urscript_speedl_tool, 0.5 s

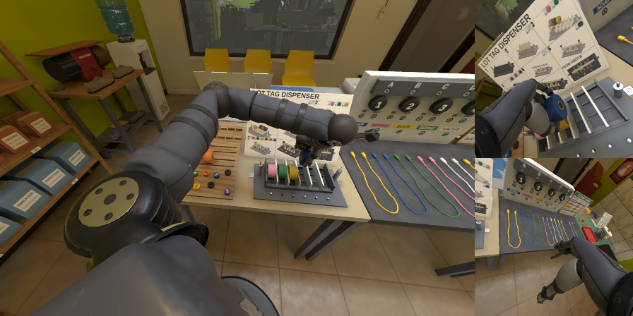R 524 177 70, 0 100 0, 72 0 69, 96, tips 15 -12 123, 21 106 124, 4 106 125, -13 107 122, -28 104 102. L 253 411 406, 0 100 0, -4 0 -100, 32, tips 5 -17 123, 18 -83 126, 6 -45 63, -10 -43 56, -22 -42 51. Base. Head 46 45. Camera 542, 0 71 70, 100 0 0

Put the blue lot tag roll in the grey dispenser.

speedl(in_tool([0.000, 0.000, 0.000, 0.00, 0.00, 0.00]), a=5) # right
rq_move(0) # right
set_thumb([0.000, 0.000, 0.000]) # right
set_index([0.000, 0.000, 0.000]) # right
set_middle([0.000, 0.000, 0.000]) # right
set_ring([0.000, 0.000, 0.000]) # right
set_little([0.000, 0.000, 0.000]) # right
speedl(in_tool([0.021, 0.006, 0.068, 0.00, 0.00, 0.00]), a=5) # left
rq_move(210) # left
set_thumb([0.000, 0.000, 0.000]) # left
set_index([0.000, 0.000, 0.000]) # left
set_middle([0.000, 0.000, 0.000]) # left
set_ring([0.000, 0.000, 0.000]) # left
set_little([0.000, 0.000, 0.000]) # left
set_base([0.000, 0.000, 0.000])
set_head([0.00, 0.00])
